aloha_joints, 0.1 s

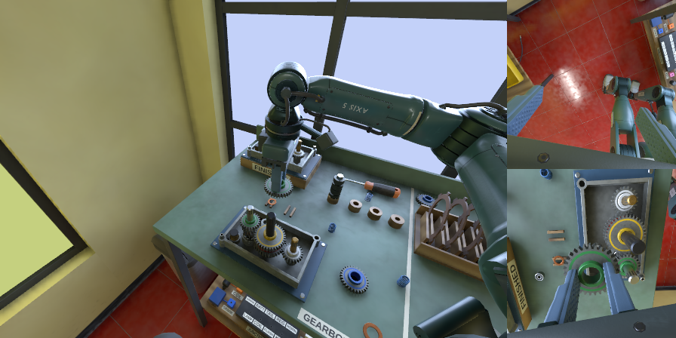R joints 88 49 -77 109 -88 102 11, 434 -208 181, 1 -1 -100, -75 66 -1, 29. L joints 138 82 -111 120 110 -110 40, 320 368 270, -1 0 -100, 0 -100 0, 110. Torso joints 376. Base. Head -20 38. Camera 111 -30 497, 74 -27 -61, -34 -94 0
[2.411, 1.440, -1.937, 2.100, 1.914, -1.921, 0.702, 1.00, 1.535, 0.857, -1.336, 1.903, -1.537, 1.776, 0.199, 0.26, 0.376, 0.000, 0.000, 0.000, -0.350, 0.659]

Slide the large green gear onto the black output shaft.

[2.411, 1.441, -1.937, 2.101, 1.913, -1.922, 0.702, 1.00, 1.534, 0.855, -1.334, 1.937, -1.530, 1.776, 0.236, 0.00, 0.376, 0.000, 0.000, 0.000, -0.349, 0.659]
